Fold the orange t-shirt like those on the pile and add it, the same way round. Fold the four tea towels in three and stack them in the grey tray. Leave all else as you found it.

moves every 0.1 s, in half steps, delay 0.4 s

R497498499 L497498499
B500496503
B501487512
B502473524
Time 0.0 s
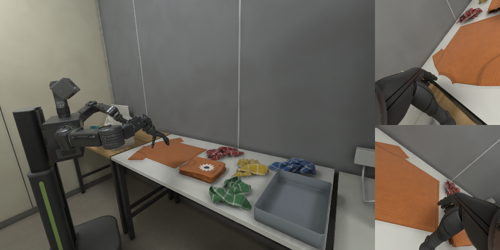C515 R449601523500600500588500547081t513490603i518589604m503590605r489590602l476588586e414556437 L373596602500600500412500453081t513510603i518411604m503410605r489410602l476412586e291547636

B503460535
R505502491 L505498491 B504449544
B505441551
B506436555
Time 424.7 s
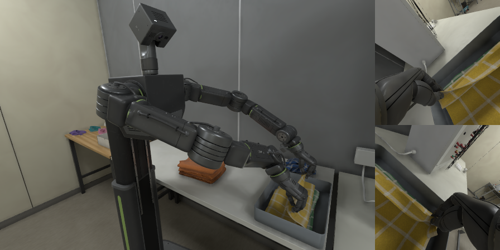C515 R587616388501600506578503438000t514536604i518545606m502538605r489539602l477540592e510542360 L625614433498600502424497565000t514462603i518456606m504463605r489462602l477460591e564533496

hold
L492502501501500502500
hold
hold
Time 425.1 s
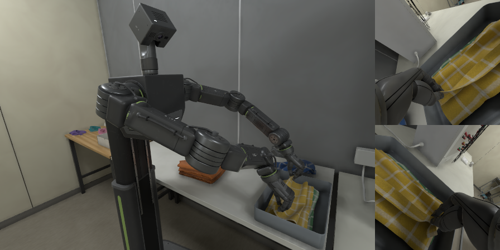C515 R579620396493599512578513439000t514536604i518545606m502538605r489539602l477540592e508545359 L616621442490599508424487564000t514462603i518456606m504462605r489462602l477460591e562534502

hold
hold
hold
hold
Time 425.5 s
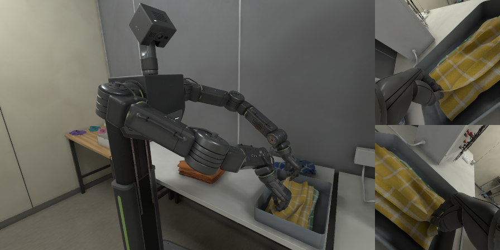C515 R578621396493599512578513439000t514536604i518545606m502538605r489539602l477540592e508546360 L615621442489599509424486564000t514462603i518456606m504462605r489462602l477460591e562534502

R498498501
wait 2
R497498499
hold
R498494496 L499492498
R504474494498500496500 L505472491496500495500
R511448486494500492500e509470485 L515448485493500490500
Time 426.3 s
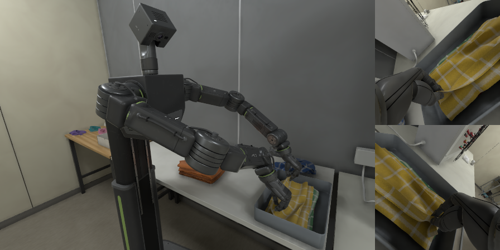C515 R578621396493599512578513439000t514536604i518545606m502538605r489539602l477540592e508546360 L615621442489599509424486564000t514462603i518456606m504462605r489462602l477460591e562534502

R524426476490500487500e512458482 L529426472490500487500
R535414465489500485500e513452481 L541414460489500485500
R548414455486500484500e511454486 L553414448486500484500
R557422446486500482500e513460494 L562422442486500482500
R562442442486500482500e510472502 L566442438486500482500
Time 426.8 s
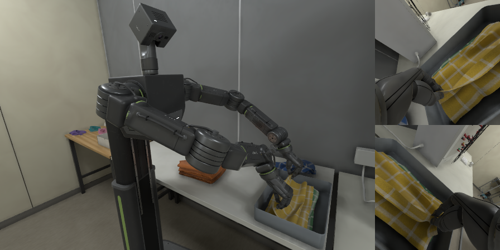C515 R580616395495599511578511438000t514536604i518545606m502538605r489539602l477540592e509544359 L617617441492599507424490564000t514462603i518456606m504463605r489462602l477460591e562533503

R564464441488500483500e512484512 L569460439486500484500
R561488445491500489500 L564484441
R554506450 L556500449
R540522462 L539514461
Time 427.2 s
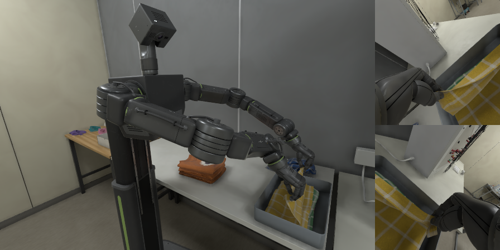C515 R588603388504600503578499438000t514536604i518545606m502538605r489539602l477540592e511536356 L626604433501600500424501565000t514462603i518456606m504463605r489462602l477460591e563529501

R522532475 L523520477
R505538491e497538528 L503524492499500498500
R492538501e491544519 L491522504
R488526508 L487516506
